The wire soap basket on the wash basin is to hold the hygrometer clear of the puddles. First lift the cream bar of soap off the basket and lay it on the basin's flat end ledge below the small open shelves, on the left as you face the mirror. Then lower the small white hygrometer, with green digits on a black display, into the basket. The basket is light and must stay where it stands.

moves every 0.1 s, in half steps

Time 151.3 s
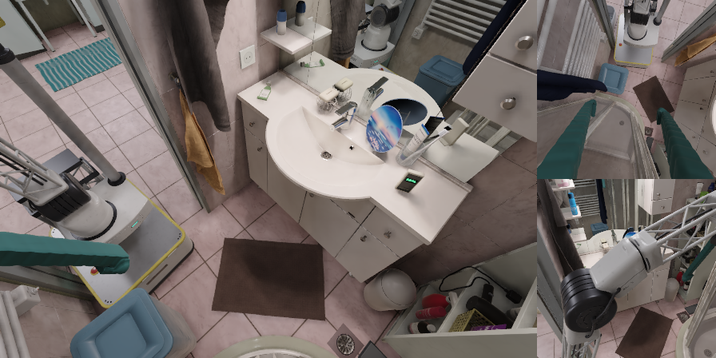C556 R424604256500600500564500577190e335546336

R500500500500500500460
R506502509500498500460
R515504524500496497460
R529506544500492497500
R542510565500488494500
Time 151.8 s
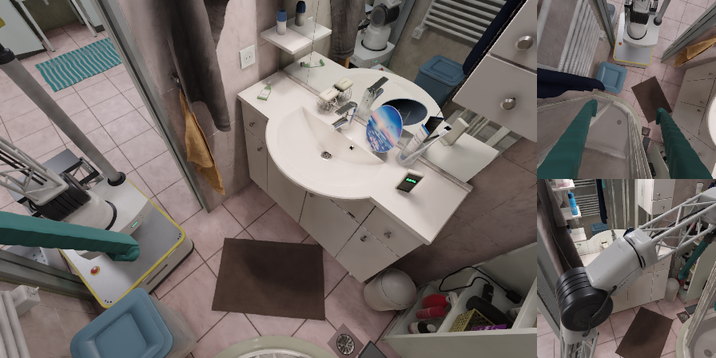C556 R428606262501600500560500580181e334545339

R551512581500486494460
R553512588501486493460
R560516590503484492460
R557514590503484492460
R560514590503484492460
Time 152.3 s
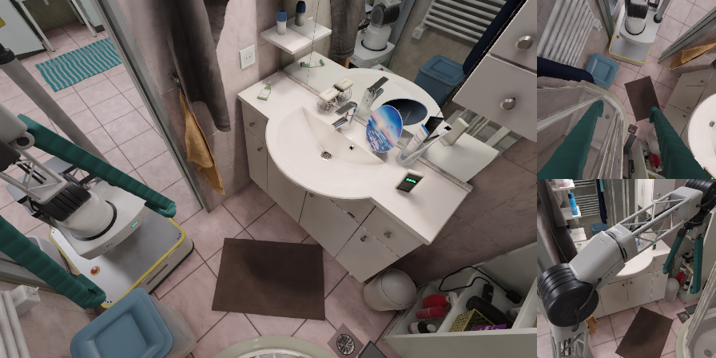C556 R443609286506600499549498587143e332543349

R560516590503484492460
R558514591503484492460
R558514591504482490460
R558514591504482490460
R558514591504484490460
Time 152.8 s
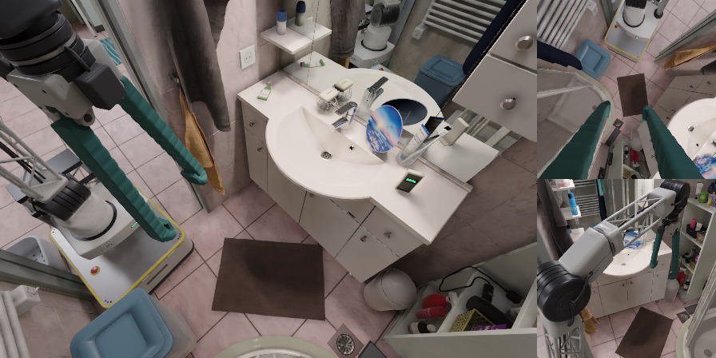C556 R458613309511599501536496593103e332543356

R558514591503484492500
R558514588503484492500
R560514590506484492500
R558514591506484492500
R558516591503482492500
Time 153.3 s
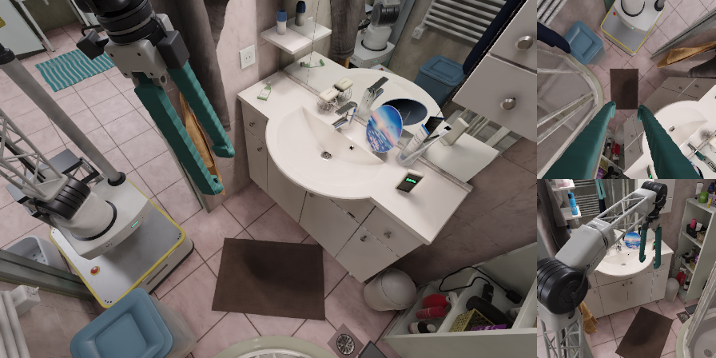C556 R476618336516599503520494598072e336543361

R558516591503482492500
R560516590504484490500
R560516590506484492500
R560514590504482493500
R560516590503482492500
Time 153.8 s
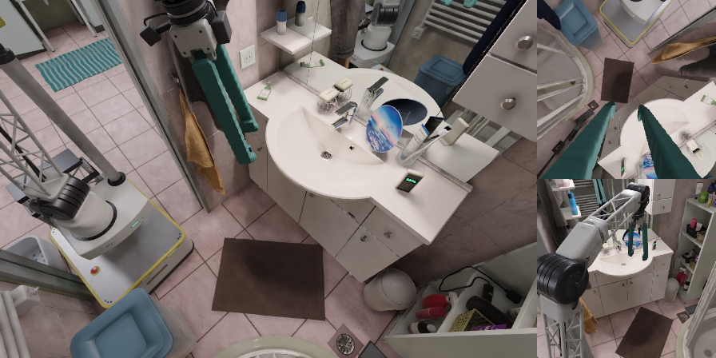C556 R492622360521598506504493600072e343545366

R560514590503484492500
R558514591503484492500
R561516591504484493500
R557514590504484493500
R558516588503482492500
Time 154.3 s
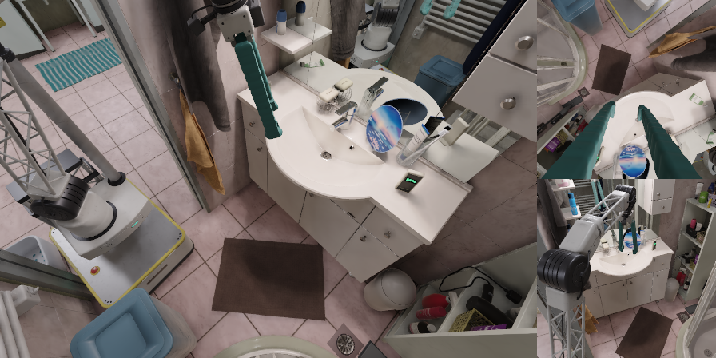C556 R508626385524596510488493599072e354548372

R558514591504482490500
R558516591506484492500
R560514590503484492500
R560514590503484492500
R558514591503484492500
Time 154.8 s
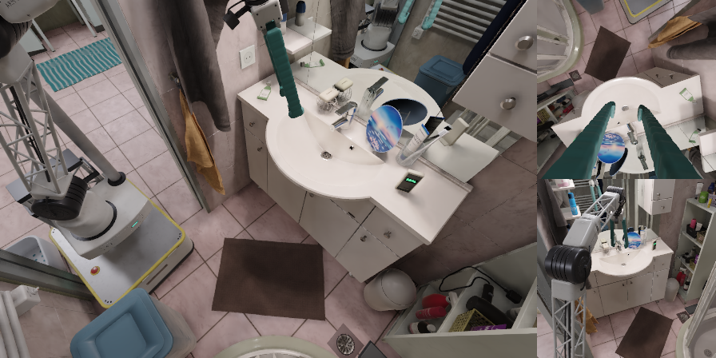C556 R524630410528595514473493596072e367553379

R558516588503482492500
R560518590503482492500
R558520588504484493500
R557522590504484493500
R558524588503482492500
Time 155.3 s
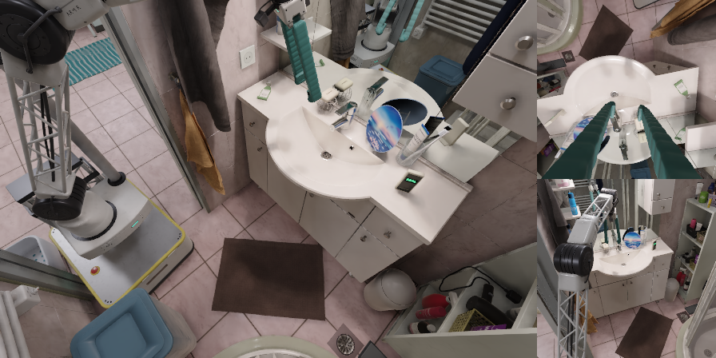C556 R540636434530593519458495591072e382561388

R560526587503482492500
R560530584503482492500
R558534585504482490500
R556538583504482490500
R556544580503482492500
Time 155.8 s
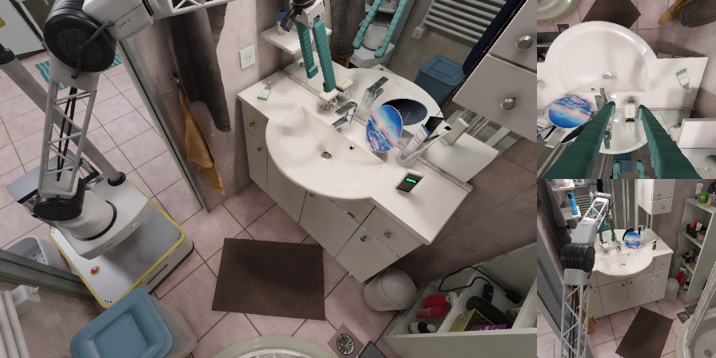C556 R555645457532591525443497582072e398572397

R553552571503482492500
R546556558503484492500
R534546540503488492500
R521536524503492494500
R510518510
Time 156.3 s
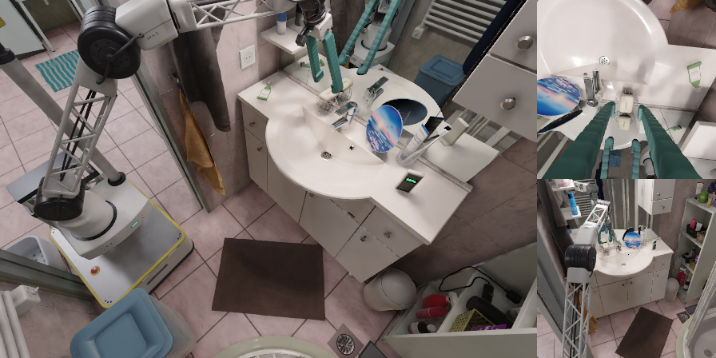C556 R565657469534589530434500575072e407581403

R503508503501498499500
hold
R499498499
hold
R503508500
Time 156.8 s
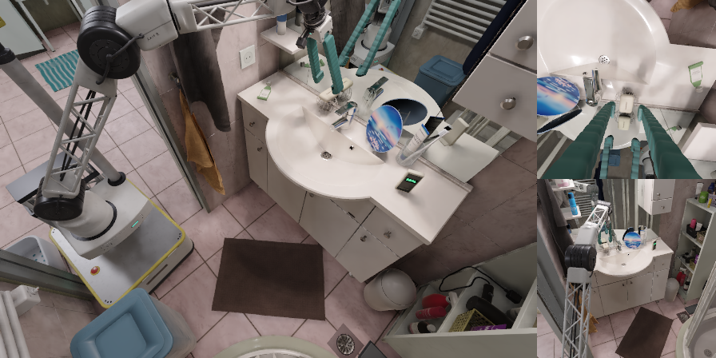C556 R565658469534589530434500575072e407581403

R507522504
R513536510
R515540513
R515538510
R513534510
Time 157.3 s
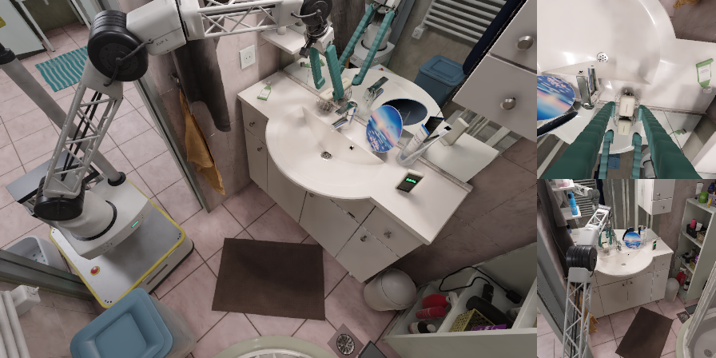C556 R569668472533589530434500575072e410584404

R511530509
R511528509
R506518506
hold
hold
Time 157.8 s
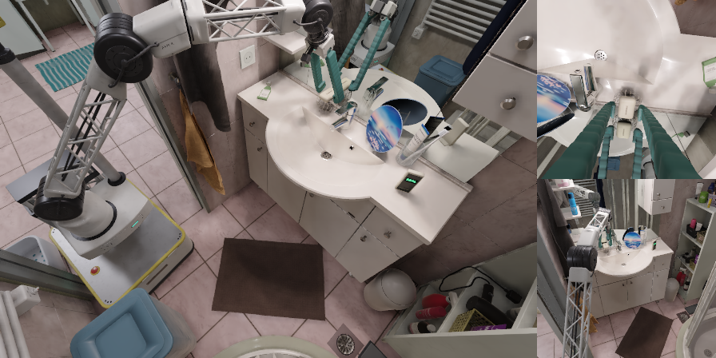C556 R571673474534589530434500575072e412586406

R501498499500500500475
hold
hold
hold
hold
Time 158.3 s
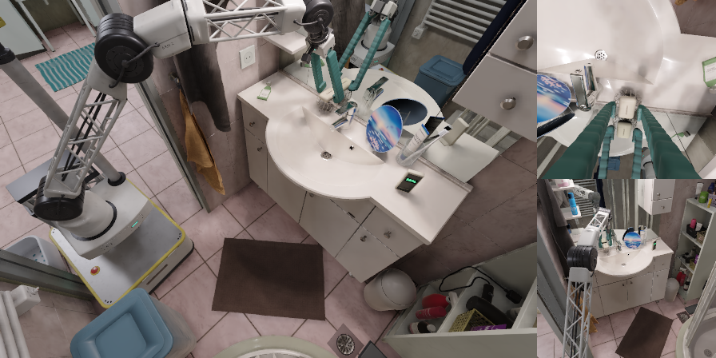C556 R571673474534589530434500575064e412586406

hold
hold
hold
hold
hold
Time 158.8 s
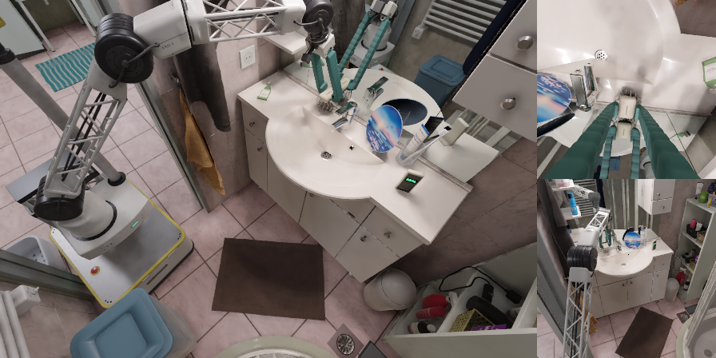C556 R571673474533589530434500575053e412586406

R497484497
R493466499
R479452501500496500500
R465452507500492500500
R442464518500484500500
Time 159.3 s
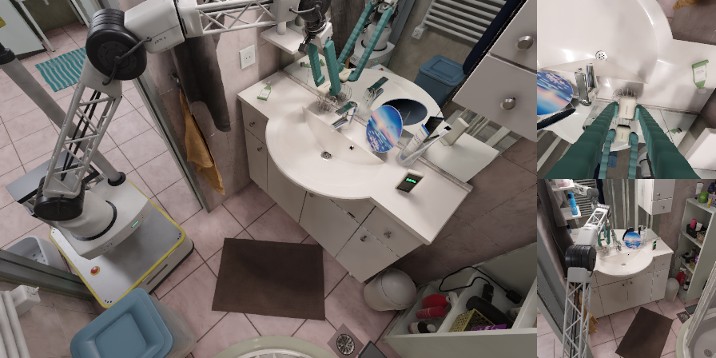C556 R565663475533589531431500572053e409583405

R420480530500478500500
R409492536500476500500
R405494537501476501500
R405500540500474503500
R406504541499474504500
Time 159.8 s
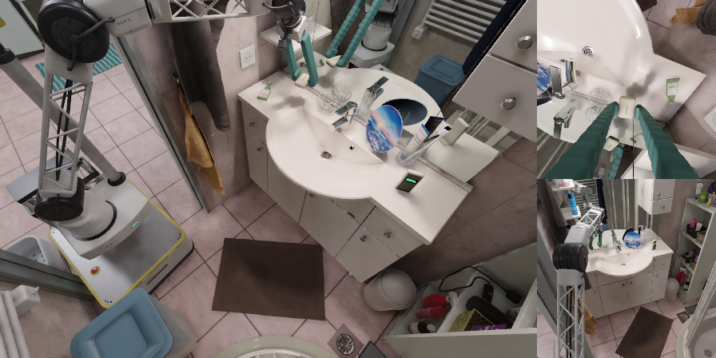C556 R541662485526589538416501555053e393570403

R413516546499472504500
R423532550500472503500
R446556553500474503500
R467570552500478503500
R488574545501482504500
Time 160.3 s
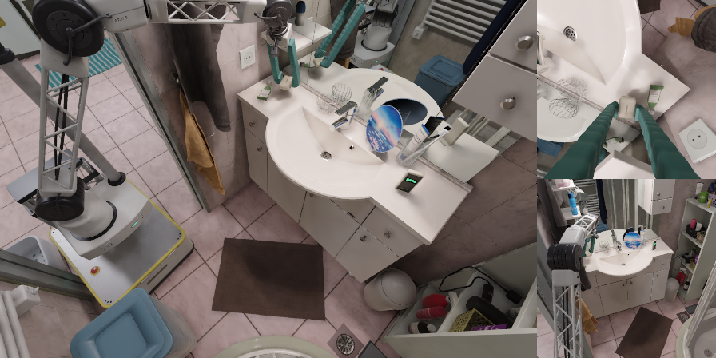C556 R526676499516589542406500535053e389568407

R500566537501488501500
R504548524503492500500
R503530514501496499500
R501510504
hold
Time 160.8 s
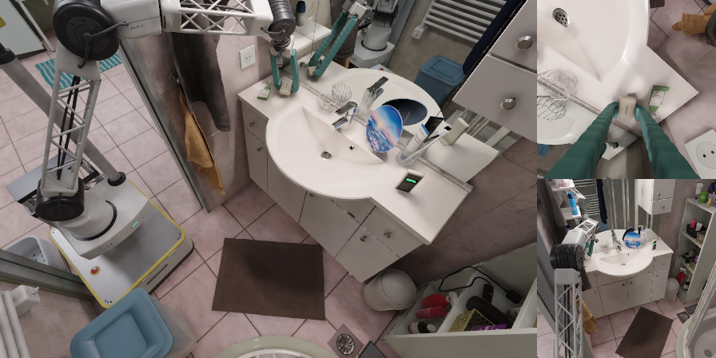C556 R526685504513589543404500530053e394573410

R499498499
hold
R500500500
R500506500
R500516500
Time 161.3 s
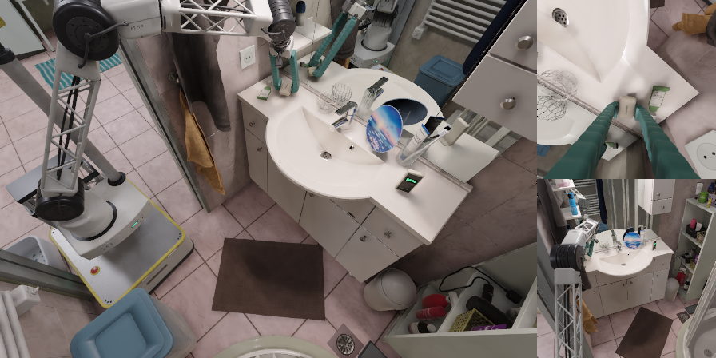C556 R526687504513589543405500530053e394573411

R500520500
R500518500
R500516500
R500512500500500500515
hold
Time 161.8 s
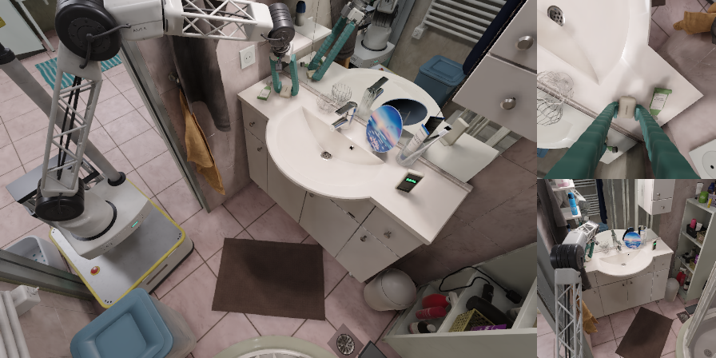C556 R526691504513589544405500530053e395574411

hold
hold
hold
hold
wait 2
R497484491
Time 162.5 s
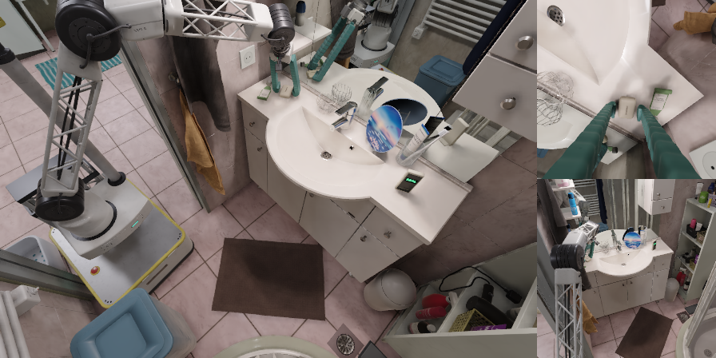C556 R527691504513589543405500530068e395574411

R495464480
R493442462501500499500
R495432446503502497506
R501432426506502497500
R509444412509504497500
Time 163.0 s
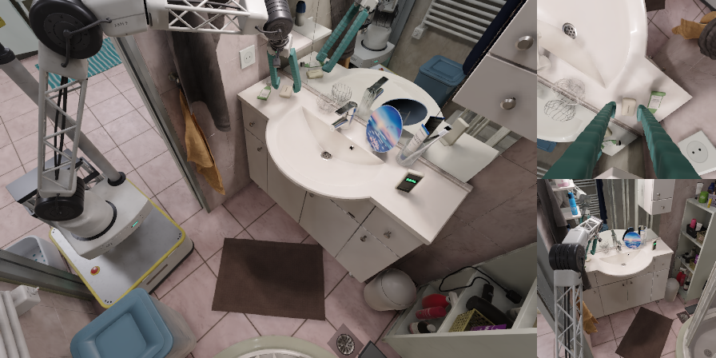C556 R525678495515588545405501531068e389567403

R518458401513504496500
R519466397514504494500
R522474394513506493500
R524474396513506493500
R524474396513506493500
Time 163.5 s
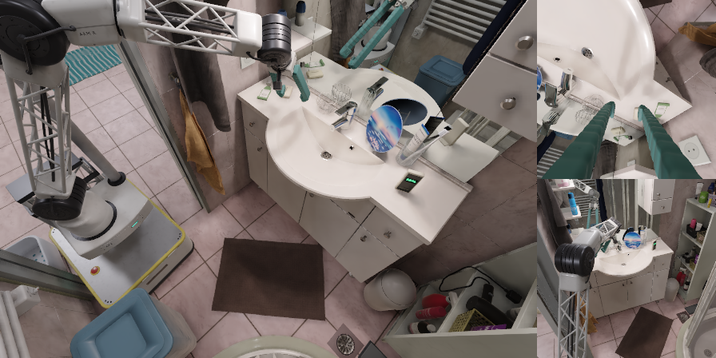C556 R531668465523580556406502535074e382561385

R524478396511506494500
R525474397511508494500
R529476396513508493500
R534480397513506493500
R538484399513506493500
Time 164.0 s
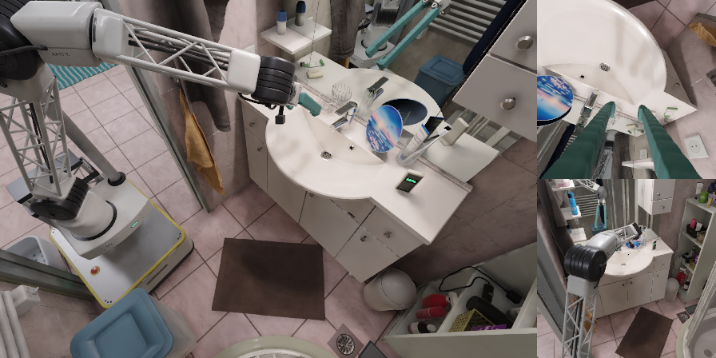C556 R538662439530571564409502541074e381560370

R543486401513506493500
R546484401513506493500
R553488403511506492500
R558492407511506492500
R562494412513506493500
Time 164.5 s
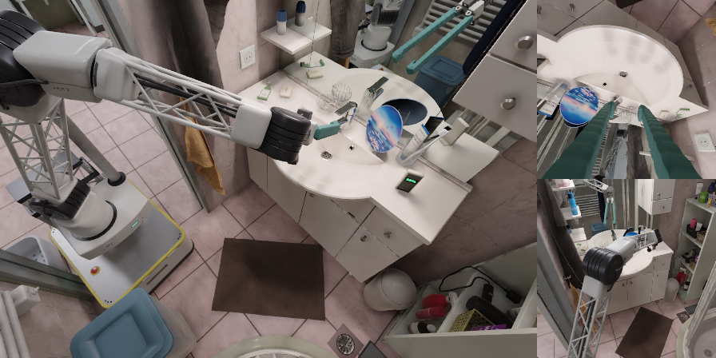C556 R552658410538560570411503546074e389565356

R567498412513506493500
R570500414513508493500
R574502419513508493500
R579504423513506493500
R583508425511506492500
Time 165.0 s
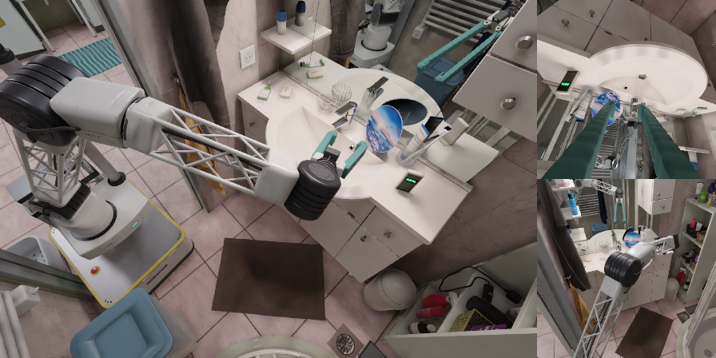C556 R572658387544550575413501550074e404578341

R584508429511506492500
R584508432513508493500
R587514434513508493500
R590512434511506492500
R590514434511506492500
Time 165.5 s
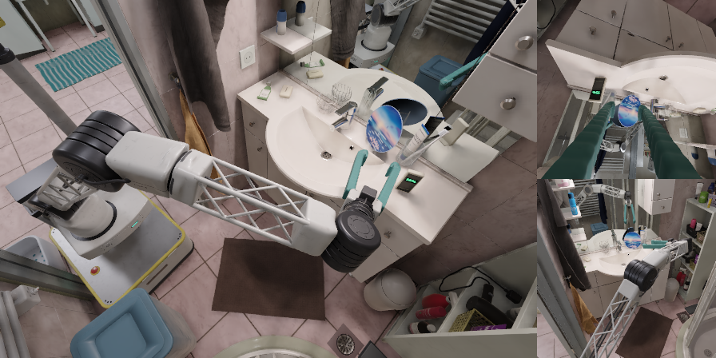C556 R595661368549542577415501553074e423599328

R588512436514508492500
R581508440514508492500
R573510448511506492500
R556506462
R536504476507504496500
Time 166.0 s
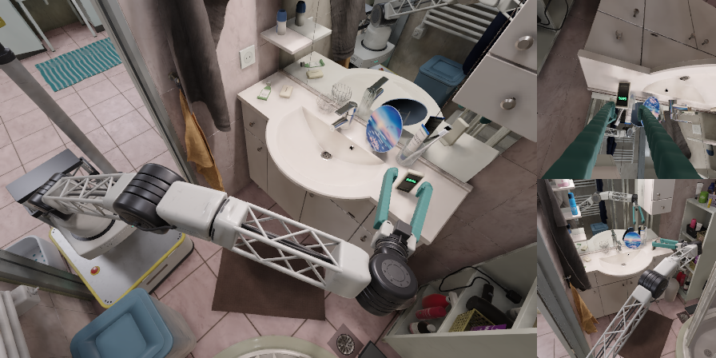C556 R614664353552534578417500556074e439625316

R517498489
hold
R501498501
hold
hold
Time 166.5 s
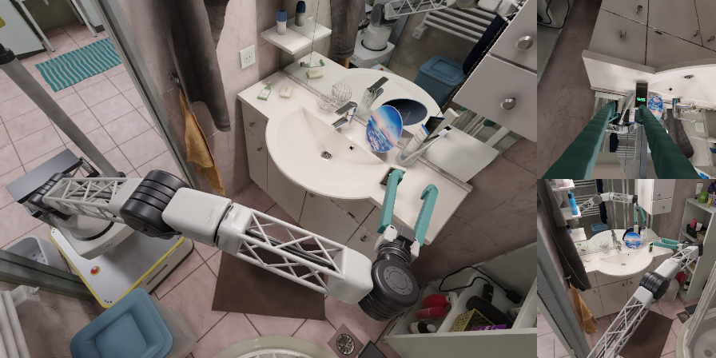C556 R617664352554531578418499557074e440628316

hold
R487500507497496500500
R476502515496492501500
R466502528494490503500
R464504535493488504500
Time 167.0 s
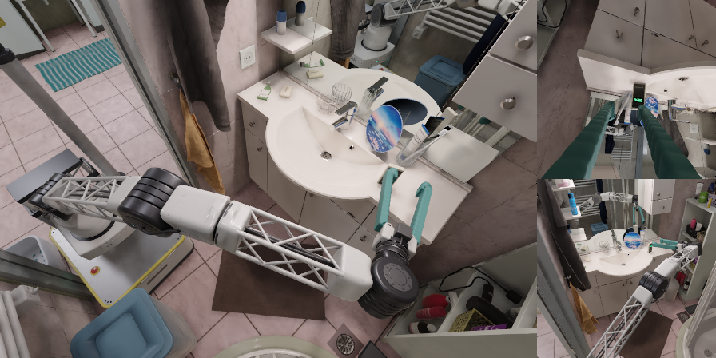C556 R612665355550534580415500553074e439626317

R473506538493488504500
R488512537496490504500
R501512535
R511514534
R517514531
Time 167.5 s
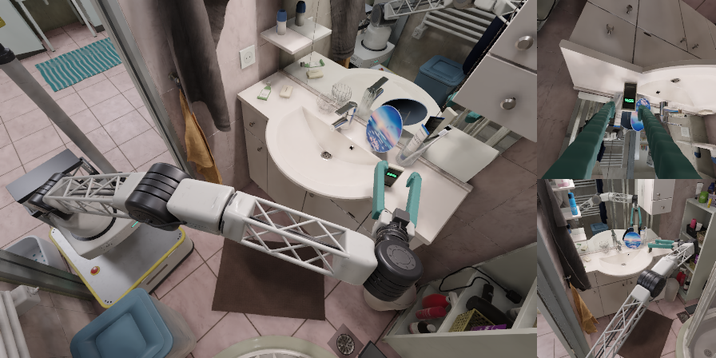C556 R610668365544537581412500548074e442628321

R517514528
R514510526
R510508521
R506506511
R503500503
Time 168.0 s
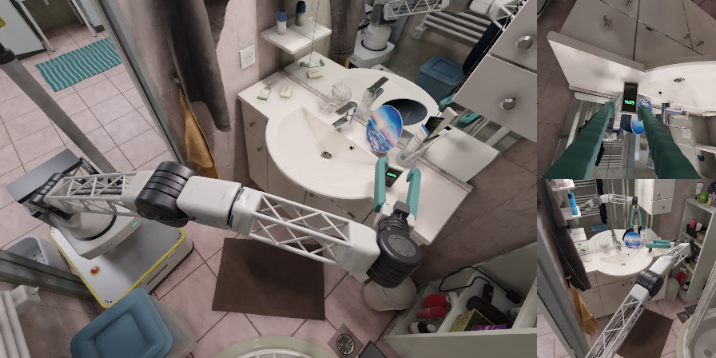C556 R613671371544537582412500548074e444630324

hold
R499498499500500500473
hold
hold
hold
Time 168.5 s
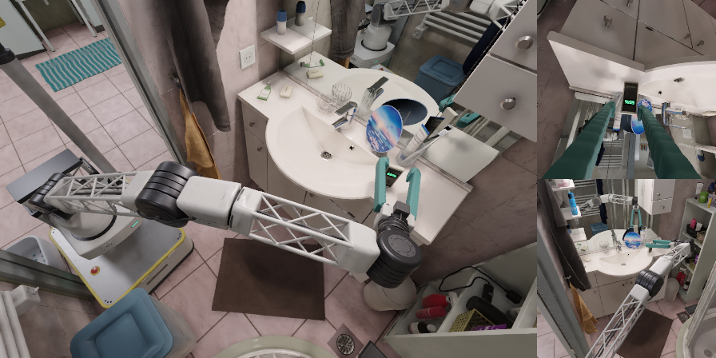C556 R613671371544537582412500548068e444630324

hold
R500500500
hold
hold
hold
hold
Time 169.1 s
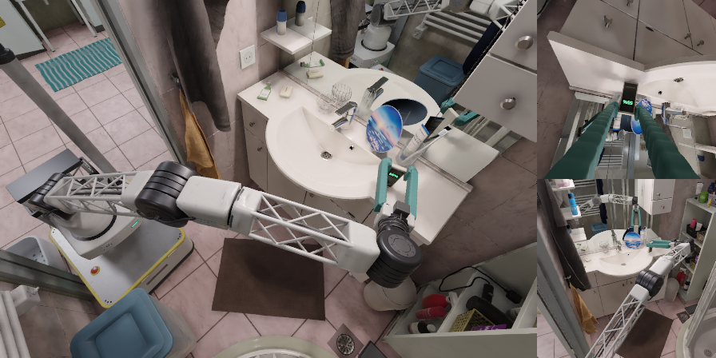C556 R613671371544537582412500548052e444630324

R497484497
R493466493
R477448497
R465442507499502499500
R452450522499504499500
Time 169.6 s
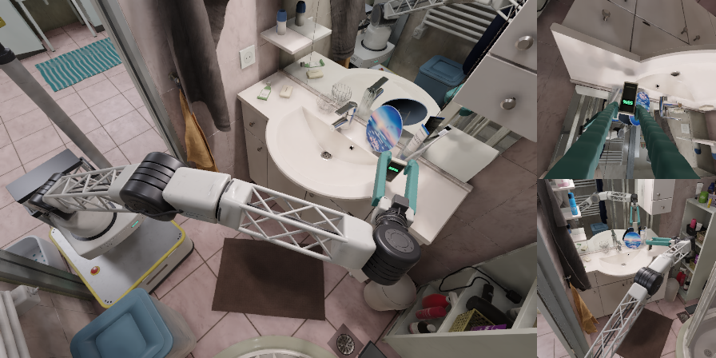C556 R609661370545536582412500548052e440622324

R445466532497506500500
R440478542496506501500
R434484547494506503500
R429490556494504503500
R423490561494504503500
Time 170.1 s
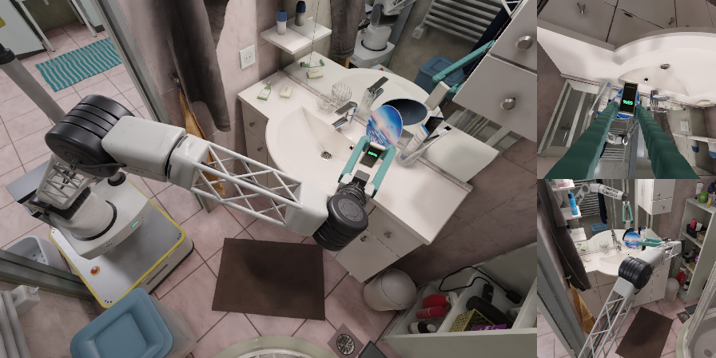C556 R593656382551535578416502554052e418592335

R420488567496506504500
R417488567496506504500
R419488566496506501500
R417490567496504501500
R417490567497504503500
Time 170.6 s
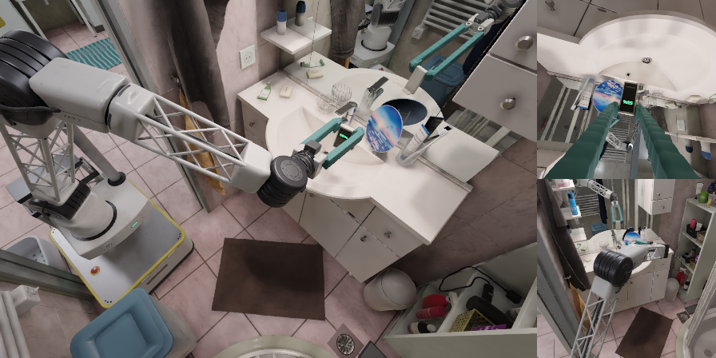C556 R571653400558536573421503561052e393569349

R421488571497504503500
R427488574497506503500
R433488580497506503500
R437488584497508500500
R448490590497508500500
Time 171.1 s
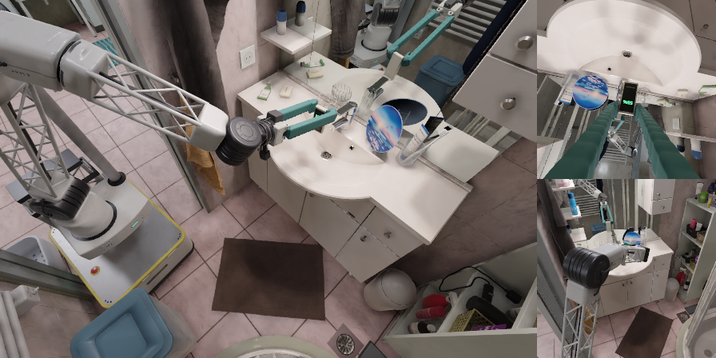C556 R551650423565536567427505568052e370555363

R461490594499508501500
R479492599499508501500
R498492600499508499500
R517496601499508499500
R537496595501508499500
